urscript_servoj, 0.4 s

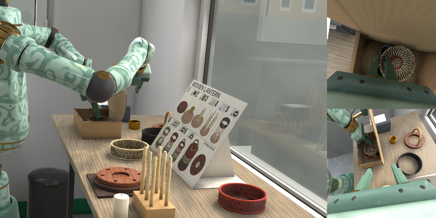R joints 73 29 -59 94 118 -89 -7, 503 -18 215, 1 66 -75, 100 0 1, 55. L joints 88 54 -107 123 76 -82 103, 441 227 60, 34 1 -94, 1 -100 0, 18. Torso joints 361. Base. Camera 53 -1768 535, 31 93 -21, 95 -30 8
servoj([1.2763, 0.4978, -1.0334, 1.6380, 2.0634, -1.5472, -0.1230]) # right
rq_move(128) # right
servoj([1.5376, 0.9421, -1.8593, 2.1463, 1.3339, -1.4276, 1.7931]) # left
rq_move(212) # left
set_torso([0.361])
set_base([0.000, 0.000, 0.0000])

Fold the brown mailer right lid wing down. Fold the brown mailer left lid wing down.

servoj([1.6711, 1.0880, -1.7758, 2.2314, 1.5566, -1.3871, 1.3176]) # left
